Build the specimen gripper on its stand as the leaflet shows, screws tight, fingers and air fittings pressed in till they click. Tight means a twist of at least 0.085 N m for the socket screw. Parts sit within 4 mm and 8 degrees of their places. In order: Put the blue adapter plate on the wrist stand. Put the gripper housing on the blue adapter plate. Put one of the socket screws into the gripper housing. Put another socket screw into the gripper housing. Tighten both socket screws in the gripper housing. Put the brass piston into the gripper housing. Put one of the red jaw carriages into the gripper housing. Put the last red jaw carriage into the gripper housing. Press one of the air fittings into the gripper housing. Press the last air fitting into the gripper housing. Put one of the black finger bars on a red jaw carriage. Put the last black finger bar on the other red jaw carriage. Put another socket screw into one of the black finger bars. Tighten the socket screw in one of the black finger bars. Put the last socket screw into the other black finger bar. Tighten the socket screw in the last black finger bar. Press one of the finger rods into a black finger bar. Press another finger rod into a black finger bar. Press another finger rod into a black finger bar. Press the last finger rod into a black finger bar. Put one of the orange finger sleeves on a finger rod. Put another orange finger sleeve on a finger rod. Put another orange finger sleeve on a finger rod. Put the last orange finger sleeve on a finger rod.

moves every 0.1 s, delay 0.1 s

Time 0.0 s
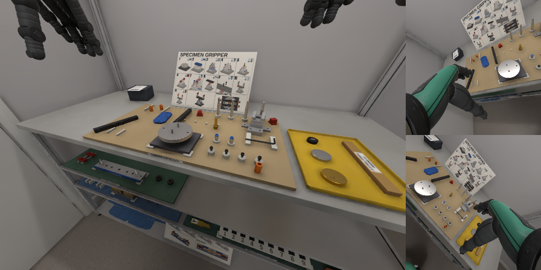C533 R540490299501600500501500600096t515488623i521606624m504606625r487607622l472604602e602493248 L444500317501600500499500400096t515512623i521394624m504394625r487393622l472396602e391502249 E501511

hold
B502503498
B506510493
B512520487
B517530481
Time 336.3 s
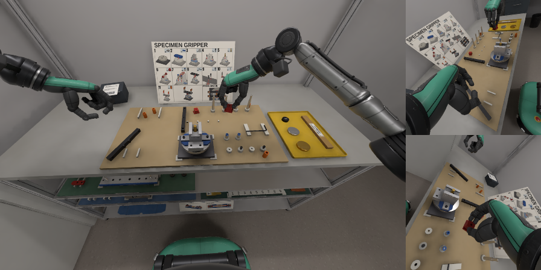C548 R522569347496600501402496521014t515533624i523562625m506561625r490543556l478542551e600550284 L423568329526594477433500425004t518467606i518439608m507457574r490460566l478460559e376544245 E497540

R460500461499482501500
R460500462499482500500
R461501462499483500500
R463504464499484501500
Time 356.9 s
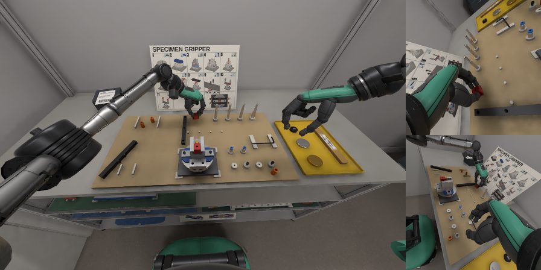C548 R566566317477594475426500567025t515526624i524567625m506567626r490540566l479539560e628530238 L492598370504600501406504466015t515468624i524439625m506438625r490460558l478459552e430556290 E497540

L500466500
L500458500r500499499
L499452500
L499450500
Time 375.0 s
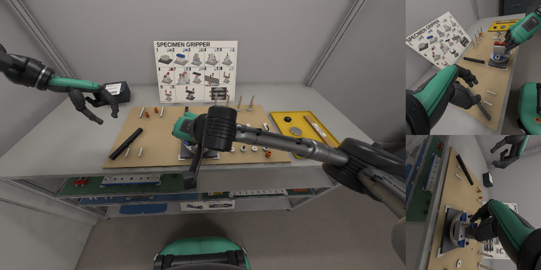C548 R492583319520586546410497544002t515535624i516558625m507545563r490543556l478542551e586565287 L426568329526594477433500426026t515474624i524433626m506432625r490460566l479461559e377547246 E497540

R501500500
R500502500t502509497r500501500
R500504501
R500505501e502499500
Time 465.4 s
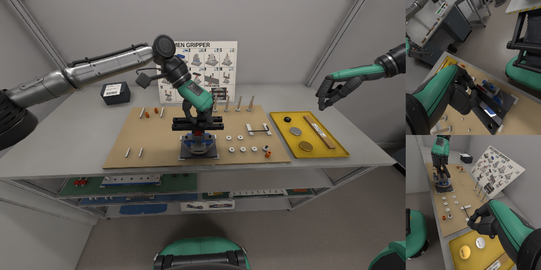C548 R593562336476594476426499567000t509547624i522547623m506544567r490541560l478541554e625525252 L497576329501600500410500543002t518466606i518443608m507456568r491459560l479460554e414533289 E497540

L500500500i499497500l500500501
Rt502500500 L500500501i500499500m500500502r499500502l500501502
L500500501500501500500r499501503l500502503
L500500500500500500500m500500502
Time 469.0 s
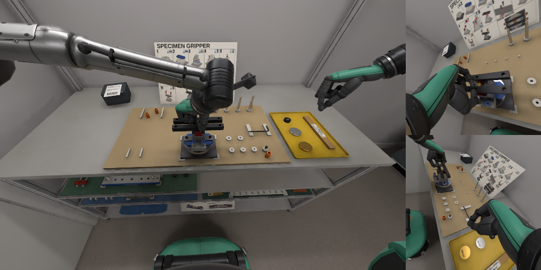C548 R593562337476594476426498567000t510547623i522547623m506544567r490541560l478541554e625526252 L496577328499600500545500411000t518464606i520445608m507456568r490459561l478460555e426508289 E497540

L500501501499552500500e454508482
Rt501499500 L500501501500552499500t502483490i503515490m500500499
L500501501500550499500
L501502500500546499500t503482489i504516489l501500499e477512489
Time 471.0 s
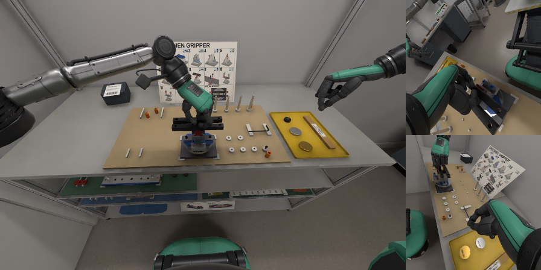C548 R593562336476594476426499567000t510547623i522547623m506544568r490541560l478541554e625525252 L497576329501600500410500544001t518466606i519443608m507456565r491458557l478459552e413532289 E497540

L500500501i500497500
L501500502m500500503r500501502l500501502
Li499499500m500500506r499500504l500502503e502497501
L500500501t500499500m500500506r499501503l500501502
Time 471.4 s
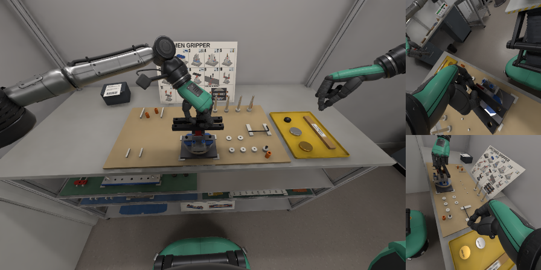C548 R593562336476594476426499567000t510547623i522547623m506544568r490541560l478541554e625525252 L497577330501600500410501543005t518468606i519439608m507456566r491458558l478459553e414532289 E497540

L499500501500489500500l500500502
L498500500500470500500r500500502l500500502
L497500499500457500500r500500502e468487481
L497500499501453499500r500500502l501500502
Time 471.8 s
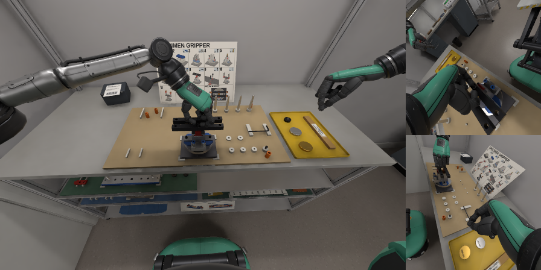C548 R593562336476594476426498567000t510547623i522547623m506544568r490541560l478541554e625525252 L496577330500600500403500524004t518467606i518439607m507456572r490459561l478460556e409531287 E497540

L498500499501455499500r500500502
L499500499500457499500l501500501e487475487
L499500499500458500500i500499501r500501501
L499500498500458500500e500487497
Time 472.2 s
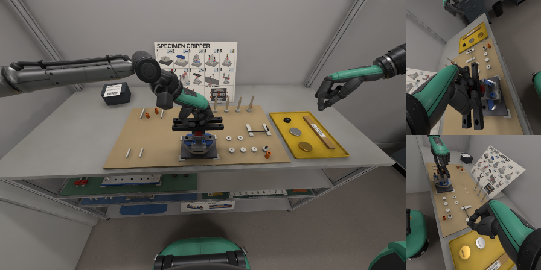C548 R593562337476594476426499567000t510547623i522547623m506544568r490541560l478541554e625525252 L495577330500600500409501458004t518467606i518439607m507456572r490459564l479460558e400522280 E497540

L499500498500457500500
L499500499501455500500
L500501499501454500500
L500500499500453500500
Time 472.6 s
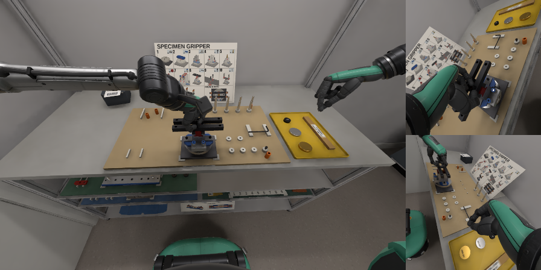C548 R593562337476594476426499567000t510547623i522547623m506544568r490541560l478541554e625526252 L495577329500600500452500412004t518467606i518439608m507456572r490460564l479460558e403517281 E497540

L500500499500453501500
L501500499500453501500e541492519
L502500498500453501500i500501500m500500501r500500501l500501501e546490517
L501500498500453501500m500500502e547493514
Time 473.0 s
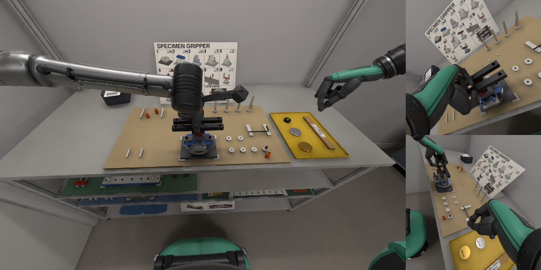C548 R593562337476594476426499567000t510547623i522547623m506544568r490541560l478541554e625525252 L495577328501600501519500402005t518467606i518438608m507456572r490460564l479460558e416514288 E497540

Ri499500500 L501499498500459501500i500501499
L501499497499477501500
L500501498499492501500
hold
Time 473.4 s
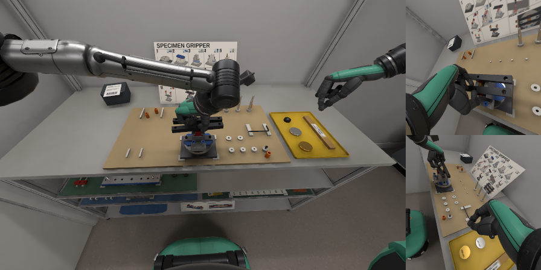C548 R593562337476594476426498567000t509547623i521547623m506544568r490541560l478541554e624525252 L495577328500600501567501426004t517467606i518439608m507456574r490460565l479461559e430513292 E497540

Ll500500501
Lt500497500i500504500r500500501
Ri501501500 L500499500499500500500t500496500i500505500
L500498500498500499500t500496500
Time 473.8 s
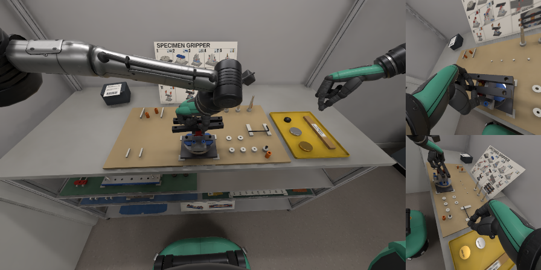C548 R593562336476594476426499567000t509547623i521547623m506544568r490541560l478541554e625525252 L495577328499600501568501427003t517466606i518440608m507456574r490460566l478461559e431513292 E497540

Lt500502500i500505500
Lt501498498i501505498r500500499l501500499
Lt501491494i502509494m500500497r500500497l501500497
L500500500t502489494i502508494
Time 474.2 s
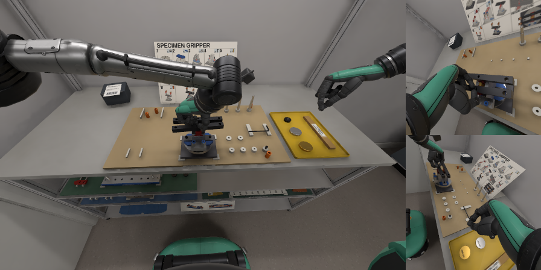C548 R593562336476594476426499567000t509547623i522547623m506544568r490541560l478541554e625525252 L495577328500600499568499427000t517465606i519445608m507456574r490460566l478461560e431513292 E497540

Lt501488494i502510494m500500497r500500497l501500497
Lm500500497r500500497l501499497
Lm500500497
Lt502489494m500500497r500500497l500500498
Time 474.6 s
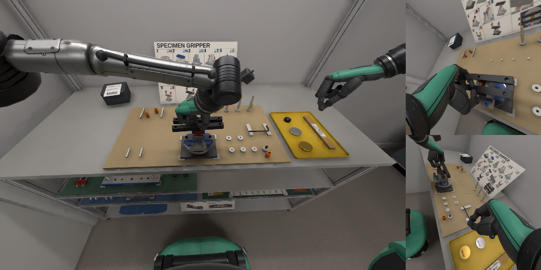C548 R593562337476594476426498567000t509547623i522547623m506544568r490541560l478541554e625525252 L495577328500600499568499427000t517464606i520445608m507456570r490460562l479461556e431513292 E497540

Lm500500497l500500498
Lm500500497r500499497l500500498
hold
Li501511493m500500497r500499498l500499499
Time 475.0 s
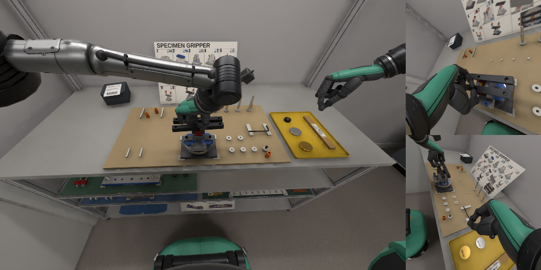C548 R593562336476594476426499567000t509547623i522547623m506544568r490541560l478541554e625525252 L495577328500600499568499427000t517464606i520445608m507456566r490460559l479460553e431513292 E497540

hold
Lt502487493i501513492m500499498r500499499l500499499
Ri499500500 Lt503485492i500515490l500499499
Lt504483490i501516488r499499499
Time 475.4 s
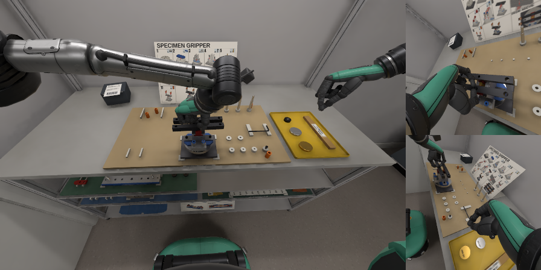C548 R593562337476594476426499567000t509547623i522547623m506544568r490541560l478541554e625525252 L495577328500600499568499427000t517464606i522445608m507456563r490459557l478459552e431513292 E497540

Lt504485491i503514490r499499499l500499499
Lt503482489i504516488
Lt503484491i504515490r500499499
Lt502489494i502511493m500500499r500499499
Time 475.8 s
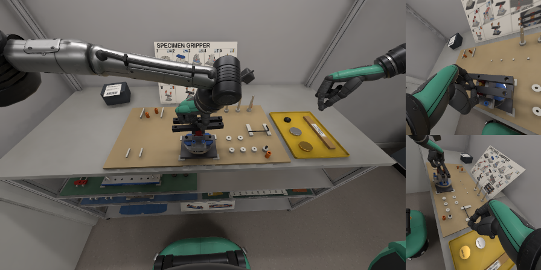C548 R593562337476594476426499567000t509547623i521547623m506544568r490541560l478541554e625525252 L495577328500600499568499427000t517464606i519445608m507455562r490458556l478458551e431513292 E497540

Ri501500500
Lt502486492i502514490
Lt503483490i500516488m500500501
Lt504482489i500517487
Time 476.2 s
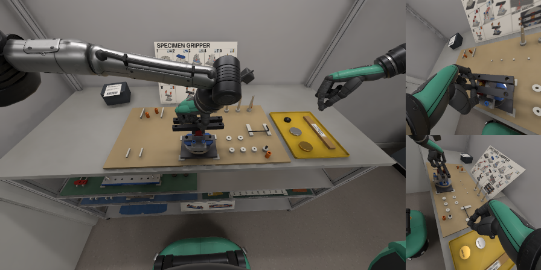C548 R593562337476594476426499567000t509547623i522547623m506544568r490541560l478541554e625525252 L495577328500600499568499427000t517464606i523445608m507455562r490457555l478458550e431513292 E497540

Lt505487493i502513491m500499500
Li503512492
Lt505485491i503514490
Lt505482489i504516488m500501500
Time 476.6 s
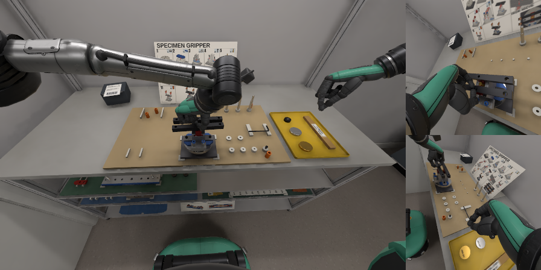C548 R593562337476594476426499567000t510547623i522547623m506544568r490541560l478541554e625525252 L495577328500600499568499427000t516464606i519445608m507454562r490457555l478458550e431513292 E497540

Lt505480487i505518486
Lt505478485i505520484
Lt505477484i505521483
hold
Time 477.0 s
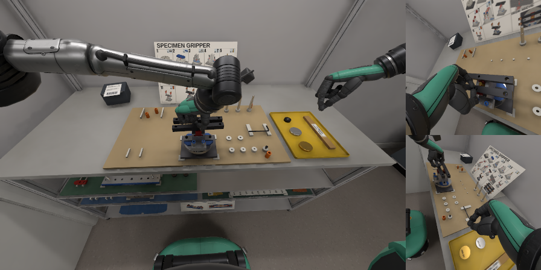C548 R593562337476594476426499567000t510547623i522547623m506544568r490541560l478541554e625525252 L495577328500600499568499427000t517463606i519445608m507455562r490457555l478458550e431513292 E497540

Ri499500500 Lt506477484
hold
L500500500500504500500
L500500501500518500500
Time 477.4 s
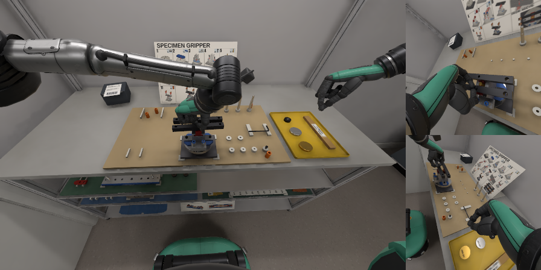C548 R593562337476594476426499567000t509547623i521547623m506544568r490541560l478541554e625525252 L495576328500600499568499427000t517463606i519445608m507455562r490457555l478458550e431513292 E497540

L500500501500525500500
L500500500500517500500t505479487i505519485
Lt504483490i504516488m500499500
Ri501500500 Lt503488493i503512491m500499499r500499499l500499499
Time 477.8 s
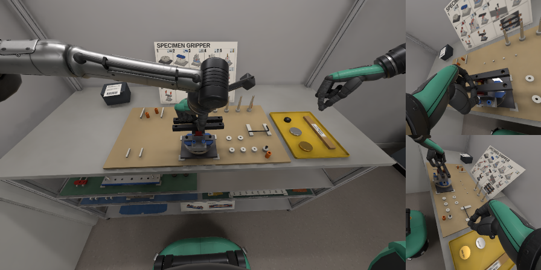C548 R593562337476594476426499567000t509547623i521547623m506544568r490541560l478541554e625525252 L495576328500600499547499412000t518463606i519445608m507455562r490457555l478458550e425513290 E497540

hold
Lt503485491i503515490m499500500l501500500
Lt504483489i504517488m500501501r500500501l501501501
L500501501500504500500t504480487i505519486e497496498
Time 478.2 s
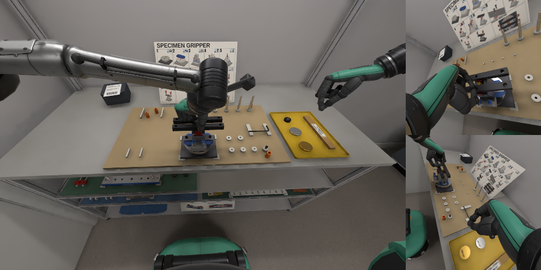C548 R593562336476594476426499567000t510547624i522547623m506544568r490541560l478541554e625525252 L495576328500600499547499412000t518463606i519445608m507454561r490456555l478457550e424513290 E497540

L501501501500517501500t504482488i504518486
L501501501500525501500t504480488
L501501501499517500500t503482489
Lt503479487i505520485
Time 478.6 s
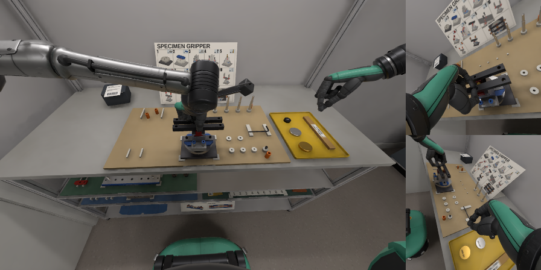C548 R593562337476594476426498567000t510547624i522547623m506544568r490541560l478541554e625526252 L495577329499600500528500404000t519463606i519445608m507455562r490456556l478458551e420513289 E497540

Ri499500500 L502501500500501500500t502477484i505521482
hold
Li506522482
hold
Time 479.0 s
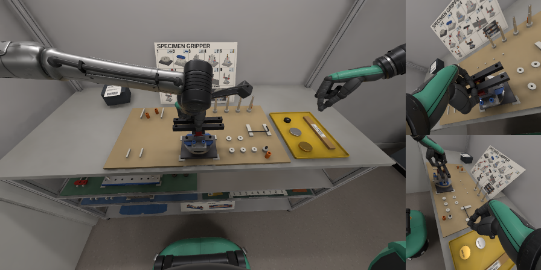C548 R593562337476594476426499567000t509547624i521547623m506544568r490541560l478541554e625526252 L495577329499600499523500403000t519463606i519445608m507455562r490456556l478458551e418513288 E497540

L501501501500505500500
L501501501499518500500
L502501501499525500500
L502501501500517500500
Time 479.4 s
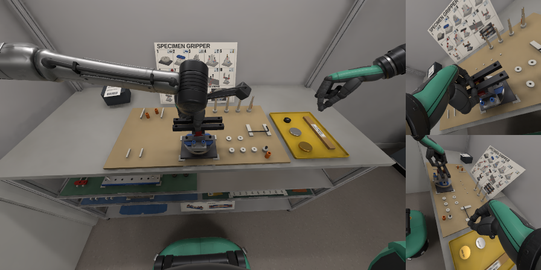C548 R593562337476594476426498567000t509546624i521547623m506544568r490541560l478541554e625526252 L495577329499600499511499401000t519463607i519445608m507455562r490456556l478458551e415514287 E497540

Ri501500500
hold
hold
hold
